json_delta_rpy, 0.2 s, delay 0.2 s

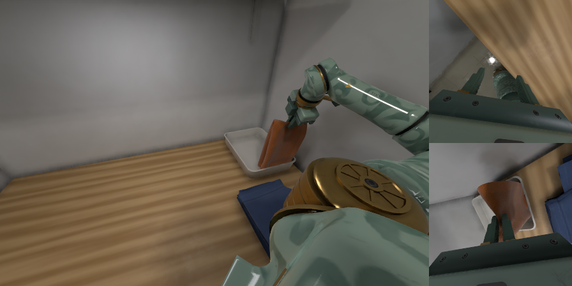R 215 -660 1038, 23 -41 -88, -61 65 -46, 9. L 439 243 939, 9 -1 -100, -2 -100 1, 67. Base. Head -54 36. Camera 147 -72 1318, 47 -66 -58, -81 -58 0

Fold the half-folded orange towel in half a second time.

{"right": {"position": {"x": 1.1, "y": 0.4, "z": -6.6}, "rotation": {"roll": 0.2, "pitch": -0.3, "yaw": 0.2}, "grip": 0.05}}
